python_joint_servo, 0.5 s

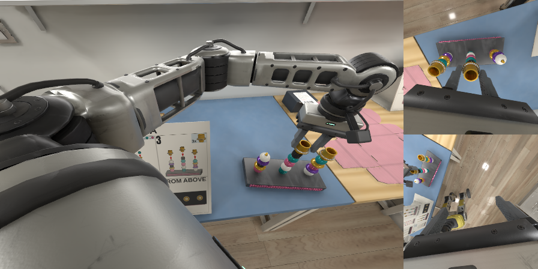R joints -9 137 38 86 -41 110 -154, 346 -312 523, 0 0 -100, 0 -100 0, 110. L joints 85 13 -84 77 -96 94 -93, 490 21 185, 0 1 -100, -40 92 1, 40. Torso joints 464. Base. Head 44 48. Camera 97 55 516, 48 47 -74, 70 -72 0
right.servo_j([-0.153, 2.396, 0.661, 1.504, -0.723, 1.917, -2.696])
right.gripper.move(0.110)
left.servo_j([1.489, 0.223, -1.462, 1.340, -1.673, 1.646, -1.623])
left.gripper.move(0.040)
torso.move(0.464)
base.move(0.000, 0.000, 0.000)
head.move(0.769, 0.833)

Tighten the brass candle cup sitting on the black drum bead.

left.servo_j([1.471, 0.221, -1.435, 1.340, -1.694, 1.661, -0.599])
head.move(0.767, 0.832)
